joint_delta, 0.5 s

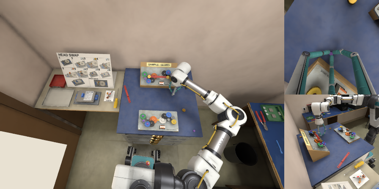R joints 96 40 -90 96 91 -91 -53, 643 -185 12, 0 0 -100, -34 94 0, 9, tips 0 -13 199, 8 5 199, -9 5 199. Torso joints 296. Base. Camera 112 1 908, 47 7 -88, 13 -99 0

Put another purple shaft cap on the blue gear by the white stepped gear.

R530526513565531474546491t500510497i488493495m513493495 B500500500
